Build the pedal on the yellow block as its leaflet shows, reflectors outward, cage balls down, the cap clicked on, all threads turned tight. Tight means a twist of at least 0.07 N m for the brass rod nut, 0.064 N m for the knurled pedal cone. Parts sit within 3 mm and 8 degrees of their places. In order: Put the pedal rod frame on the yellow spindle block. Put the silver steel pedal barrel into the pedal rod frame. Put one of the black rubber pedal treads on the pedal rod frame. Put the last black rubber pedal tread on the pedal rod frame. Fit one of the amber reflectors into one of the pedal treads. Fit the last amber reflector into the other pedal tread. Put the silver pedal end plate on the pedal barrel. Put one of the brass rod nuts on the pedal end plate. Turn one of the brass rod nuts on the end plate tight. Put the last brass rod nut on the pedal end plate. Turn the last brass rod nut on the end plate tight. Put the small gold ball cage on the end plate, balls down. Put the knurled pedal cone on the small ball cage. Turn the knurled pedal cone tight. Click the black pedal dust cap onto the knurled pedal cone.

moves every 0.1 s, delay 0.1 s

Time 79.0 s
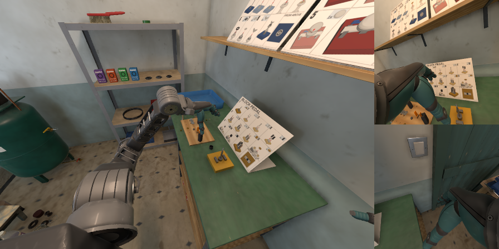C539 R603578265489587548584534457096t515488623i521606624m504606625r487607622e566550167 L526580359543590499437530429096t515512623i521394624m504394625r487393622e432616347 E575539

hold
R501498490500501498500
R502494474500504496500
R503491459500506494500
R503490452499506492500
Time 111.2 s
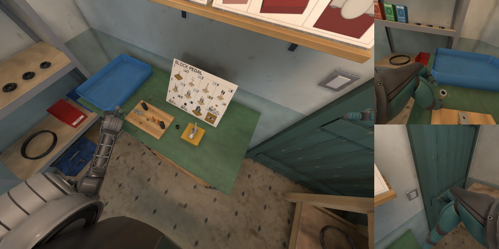C564 R605555285501582557600500499096t515488623i521606624m504606625r487607622e618546181 L389671359512576563598500482021t515479624i515428625m506457574r490460566e400639233 E531564

L499503498507500498500e497497491
L498507497514499496500e495495483
L498510497516499496500e496495485
L500510502514500497500e499498492
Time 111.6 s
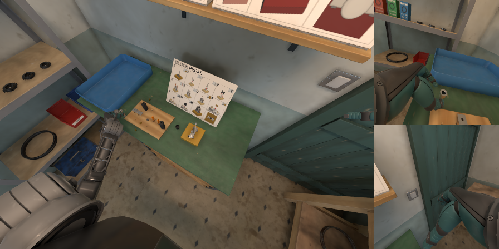C564 R605556285500582557600500499096t515488623i521606624m504606625r487607622e618546182 L389673358514565575598499483021t515479624i515428625m506457574r490460566e399638228 E531564

L502510509508500498500e502501503
L502510512503500499500e504504511
L502506510e503503509
hold
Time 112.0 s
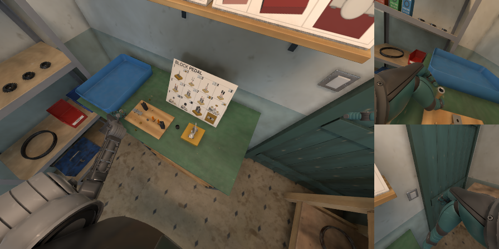C564 R605556285501582557600500499096t515488623i521606624m504606625r487607622e618546181 L389676362515559580598498482021t515479624i515428625m506457574r490460566e400638229 E531564

hold
hold
Lt500495500i500503500
hold
hold
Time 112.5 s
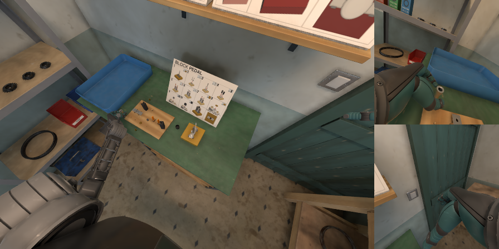C564 R605556285501582557600500499096t515488623i521606624m504606625r487607622e618546181 L389677363515559580598499482018t515476624i515429625m506457574r490460566e400639230 E531564

Lt500496500i500503500
hold
Lt500497500i500503500
Lt500497500i500503500
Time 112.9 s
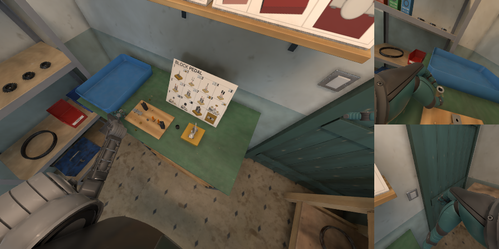C564 R605556285501582557600500499096t515488623i521606624m504606625r487607622e618546181 L389677362515559580598499482012t515472624i516432625m506457574r490460566e400639230 E531564

Lt500497500
Lt500497500i500503500
Lt500497500i500503500
Lt500496500i500503500
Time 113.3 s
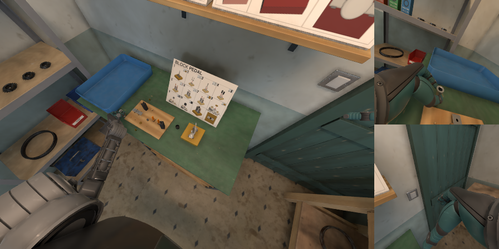C564 R605556285501582557600500499096t515488623i521606624m504606625r487607622e618546181 L389677362515559580598499482007t515468624i516435625m506457574r490460566e400639230 E531564

Li500503500
Lt500496500i500503500
Lt500499500i499500500
Lt500495498i500504498m500500499r500500499
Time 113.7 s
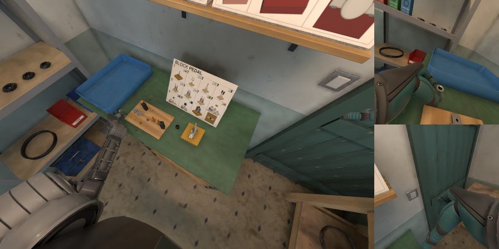C564 R605556285501582557600500499096t515488623i521606624m504606625r487607622e618546181 L389677362515559580598499482004t515466625i516437625m506457574r490460566e400639230 E531564

Lt500491497i501509497m500500497r500500497
hold
Lm500500497r500500497
Lt501491497i501508498m500500497r500500497
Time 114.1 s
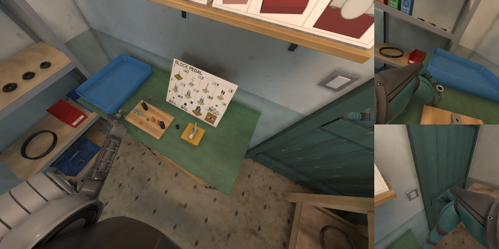C564 R605556285501582557600500499096t515488623i521606624m504606625r487607622e618546181 L389677362515559580598499482002t515465624i515438625m506457571r490460563e400639230 E531564

Lt502491497m500500497r500500497
Li502509497m500500497r500500497
L500497500t502491497i502510497m500500497r500500497
L501483500m500500497
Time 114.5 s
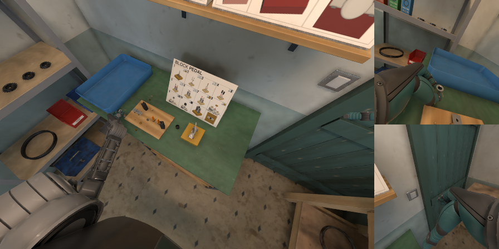C564 R605556285501582557600500499096t515488623i521606624m504606625r487607622e618546181 L389677362515559580598498482002t515464624i516438625m506456568r490459560e400639230 E531564

L505468498m500500497r500499498
L519465494500502500500e493495494
L534470490500504500500m500499498r500499498e497497492
L544477487500506500500e502499491
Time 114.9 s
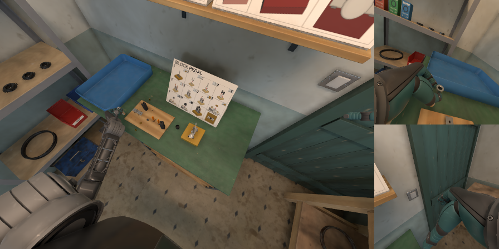C564 R605556285500582557600500499096t515488623i521606624m504606625r487607622e618546181 L393666361516559579598499481002t515464624i516438625m506456565r490459557e398638228 E531564

L549483486500506500500e496497494
L550486485500506500500m500499499r499498499e496497496
L550485485500506499500e504501496
L551485485500506499500e508504498
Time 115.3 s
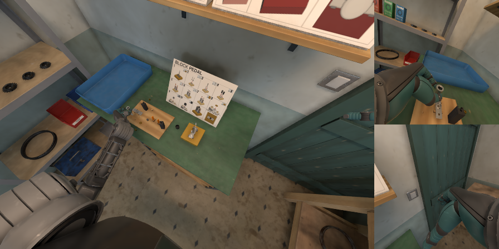C564 R605556285501582557600500499096t515488623i521606624m504606625r487607622e618546181 L414657355523559578596499473003t515464624i516438625m506455563r490458556e397637226 E531564

L551486485500506500500e502502504
L549486486500506500500e499501508
L549486486500506500500e506504508
L550486485500506499500e514508506
